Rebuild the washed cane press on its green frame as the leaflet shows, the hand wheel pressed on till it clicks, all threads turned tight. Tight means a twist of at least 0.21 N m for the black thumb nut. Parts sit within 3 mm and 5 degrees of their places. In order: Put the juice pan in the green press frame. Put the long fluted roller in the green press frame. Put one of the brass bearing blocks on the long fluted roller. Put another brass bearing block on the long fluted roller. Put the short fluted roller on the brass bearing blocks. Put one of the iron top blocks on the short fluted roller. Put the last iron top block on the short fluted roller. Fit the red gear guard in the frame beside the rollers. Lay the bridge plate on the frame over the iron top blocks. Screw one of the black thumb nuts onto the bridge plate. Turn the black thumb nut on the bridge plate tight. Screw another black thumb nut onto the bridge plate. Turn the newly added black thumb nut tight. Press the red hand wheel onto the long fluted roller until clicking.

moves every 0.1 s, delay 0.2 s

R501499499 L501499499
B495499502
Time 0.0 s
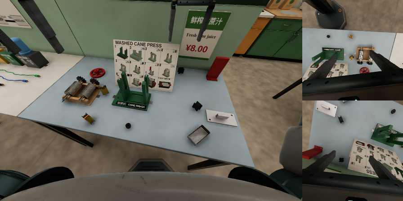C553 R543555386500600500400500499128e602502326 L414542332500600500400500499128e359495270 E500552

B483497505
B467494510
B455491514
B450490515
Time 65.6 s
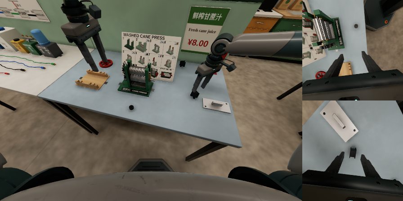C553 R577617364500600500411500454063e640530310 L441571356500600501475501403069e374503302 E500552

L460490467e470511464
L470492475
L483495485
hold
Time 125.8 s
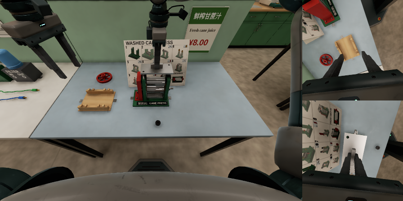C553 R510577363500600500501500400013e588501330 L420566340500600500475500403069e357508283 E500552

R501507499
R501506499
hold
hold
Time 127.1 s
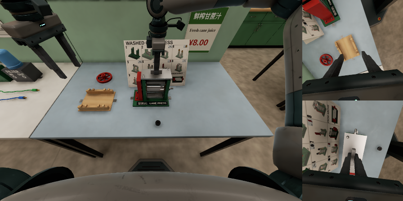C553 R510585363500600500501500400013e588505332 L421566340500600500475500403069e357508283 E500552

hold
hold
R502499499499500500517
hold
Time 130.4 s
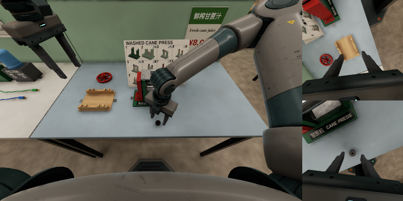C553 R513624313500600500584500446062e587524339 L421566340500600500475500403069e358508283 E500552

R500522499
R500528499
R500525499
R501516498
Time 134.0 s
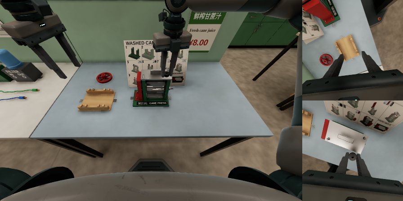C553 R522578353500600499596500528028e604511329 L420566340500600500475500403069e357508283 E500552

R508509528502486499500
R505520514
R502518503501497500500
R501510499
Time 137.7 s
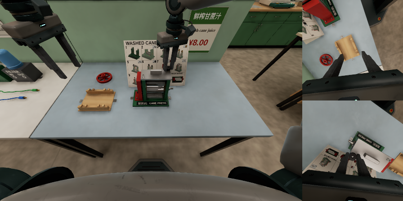C553 R526585370500600500404500472028e595496325 L420566340500600500475500403069e357508284 E500552

R500500499501567500500
R500500499501567500500e478478489
R500500499500568500500e476478489
R500500499500568501500
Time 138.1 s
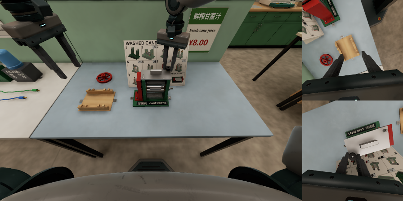C553 R526585370500600500414500551028e590488321 L420566340500600500475500403069e357508284 E500552

R500500499501568500500e472479488
R500500499501564500500
R500500499501545500500
R500500499501523500500
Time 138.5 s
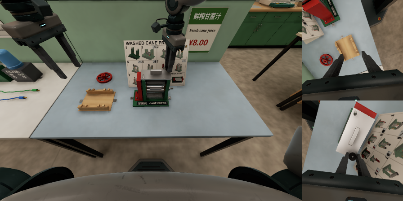C553 R526585370500600500479500598028e582480317 L420566340500600500475500403069e357508284 E500552

hold
hold
hold
R500500499501500500510
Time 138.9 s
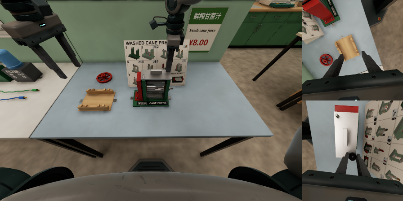C553 R526585370501600500509500600028e577477314 L420566340500600500475500403069e357508284 E500552

R500500499501499500509e497500501
Re497500501
hold
R501499499500496501500
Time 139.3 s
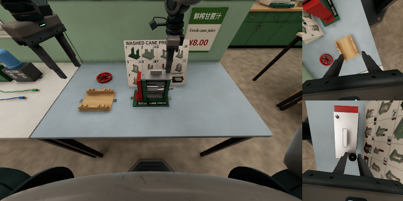C553 R526585370501600500509500600037e577477314 L420566340500600500475500403069e357508283 E500552

R501499498500477500500e525522515
R501500498499455500500e547544527
R502500500500440500500e553556532
R503499501500435500500
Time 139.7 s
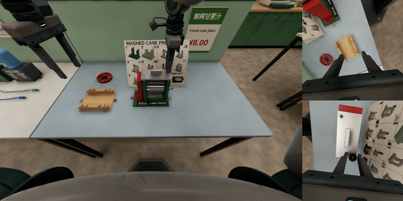C553 R526585370501600500493500600037e579478315 L421566340500600500475500403069e358508284 E500552

R502498501500433500500
R500498499500433500500
R500499498500432500500e511524511
R501500499500432500500
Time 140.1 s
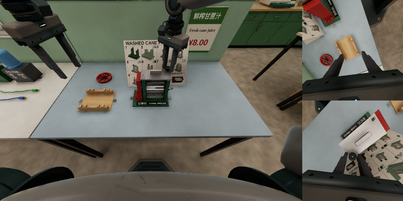C553 R526585370500600500424500566037e594494324 L420566340500600500475500403069e357508283 E500552

R502500499500432500500e507520509
R502500499500433500500
R501499499500432499500e505519508
R500500498500432499500
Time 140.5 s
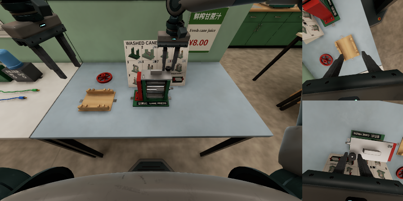C553 R526585370500600500401500489037e599502327 L420566340500600500475500403069e357508283 E500552

R500499498500432499500e503518507
R501499499500432500500
R501499499500432500500e503517506
R502500499500432500500
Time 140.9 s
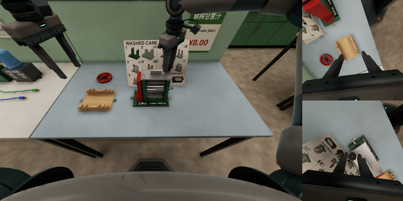C553 R526585370500600500440501420037e601508329 L420566340500600500475500403069e357508283 E500552

R501500499500433499500e501515506
R501499499500433500500
R501499499500432500500e501514505
R501499499500432500500
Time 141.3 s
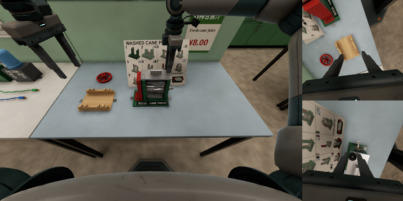C553 R526585370500600500518500402037e602514331 L420566340500600500475500403069e357508283 E500552

R501500499500432500500
R501499499500432500500e500514505
R501500499500433500500e499507503
R501499499501434500500
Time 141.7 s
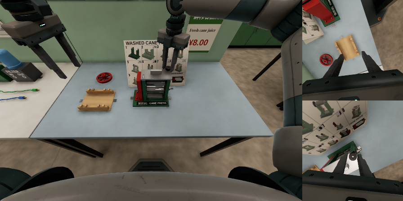C553 R526585370500600500584500446037e603519333 L420566340500600500475500403069e357508283 E500552

R501499498500434500500e500507502
R501499498500434500500
R501499499500433500500e500510503
R501500499500435500500
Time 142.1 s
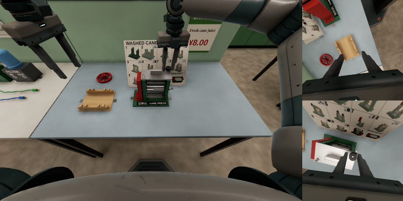C553 R526585370500600500597500524037e603522334 L420566340500600500475500403069e357508283 E500552

R501500499500453500500
R501500499500475500500
hold
R501499499500498500463
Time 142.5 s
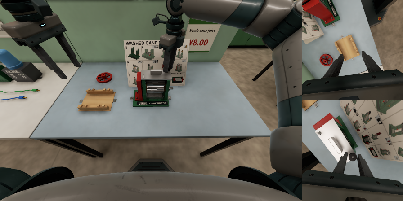C553 R526585370500600500560500580037e603525335 L420566340500600500475500403069e357508283 E500552

hold
hold
hold
R501499498501503500500
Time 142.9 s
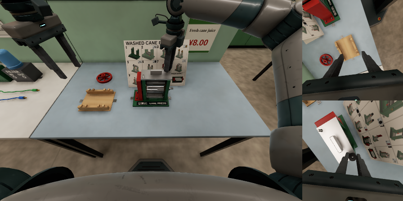C553 R526585370500600500557500582028e603526335 L420566340500600500475500403069e357508283 E500552

R501499498501521500500
R501499498500543500500e497492499
R501499498500559500500
R501499498500566500500e498487497
R501499498500568500500
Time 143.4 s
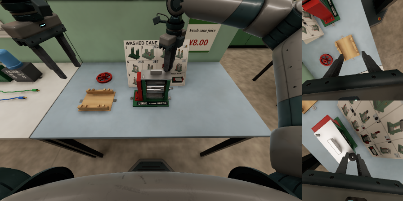C553 R526585370500600500573500568028e603525334 L420566340500600500475500403069e357508283 E500552

R501499498500568500500
R500499498500568500500e497488497
R500499498500568500500
R500499498501568500500e496485496
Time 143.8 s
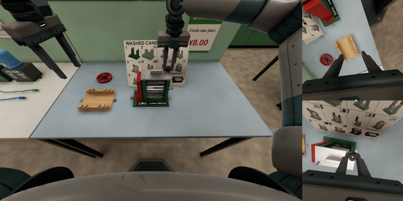C553 R526585370500600500600500495028e603521333 L420566340500600500475500403069e357508283 E500552

R500499498501568500500
R500499498501568500500e496485496
R500499498501568501500
R500499499501568501500e494484496
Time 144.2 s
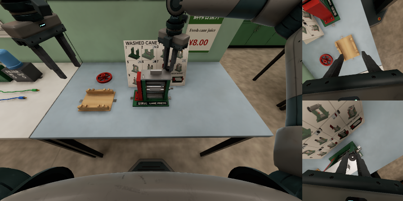C553 R526585370501600500564500423028e602516332 L420566340500600500475500403069e357508283 E500552

R499499499501568501500
R499499499501568501500e493483495
R499499499501568500500
R499499499501568500500
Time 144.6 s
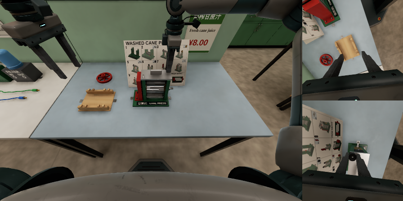C553 R526585370500600500487500401028e601510330 L420566340500600500475500403069e357508283 E500552

R500498499501568500500e492483494
R500498499501568500500
R500498500501568500500e489480493
R500498500501568500500
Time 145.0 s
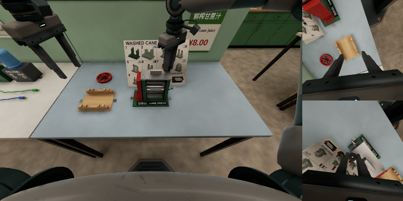C553 R526585370500600500419500442028e599505328 L420566340500600500475500403069e357508283 E500552

R500498500501568500500e487479492
R500498500501568500500
R500498500501568500500e484478491
R500498500501568500500
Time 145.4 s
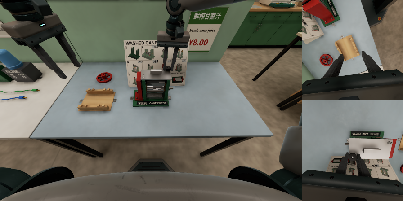C553 R526585370500600500402500520028e596498325 L420566340500600500475500403069e357508284 E500552

R501498500501568500500e481477490
R501498499501568500500
R501498499501565500500e479478490
R501498499501547500500
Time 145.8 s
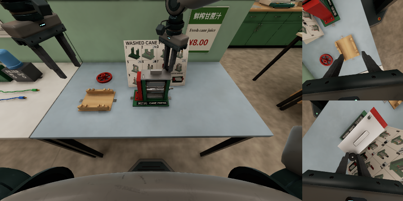C553 R526585370500600500448500586028e591490322 L420566340500600500475500403069e357508284 E500552

R501498499501525500500
hold
hold
hold
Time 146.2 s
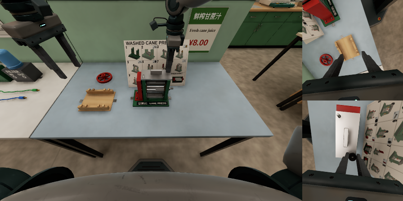C553 R526585370500600500507500600028e586484319 L420566340500600500475500403069e357508283 E500552

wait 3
R501497499
hold
hold
R501497499501500500510
R501497498501500500509
hold
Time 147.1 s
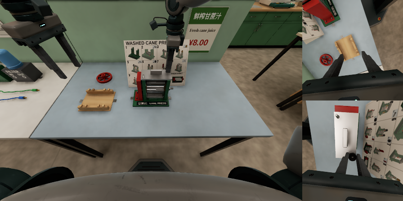C553 R526585370500600500508500600029e586484318 L420566340500600500475500403069e357508283 E500552

hold
R502500499500490500500e507512508
R501500499499468500500
R502500499500448500500
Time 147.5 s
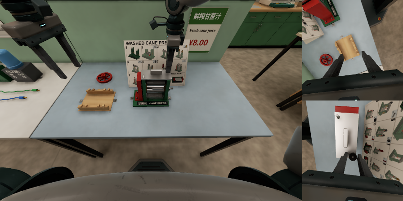C553 R526585370500600501508499600037e586483318 L420566340500600500475500403069e357508283 E500552

R502499500500437500500
R501499499500433499500
R501499499500433499500e512525512
R500499499500432499500
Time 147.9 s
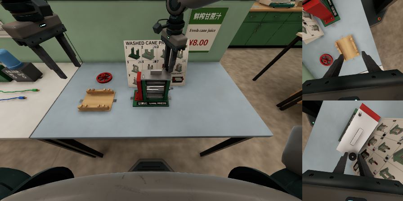C553 R526585370500600501450499587037e593491322 L420566340500600500475500403069e357508283 E500552

R501499499500432500500e510522510
R501499499500432500500
R502500499500432500500e507520509
R501500499500433499500
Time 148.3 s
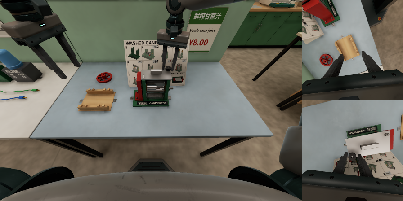C553 R526584370500600501402500522037e597499326 L420566340500600500475500403069e357508283 E500552

R501500498500432499500
R501499499500432499500e504519508
R501499499500432500500
R501499499500433500500e503516506
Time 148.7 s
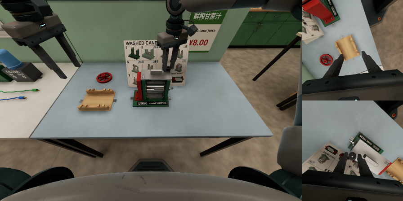C553 R526585370500600501418501443037e600506328 L420566340500600500475500403069e357508283 E500552

R501500498500433500500
R501500498500432499500e501516506
R501499499500432499500
R501499499500432499500e500515506
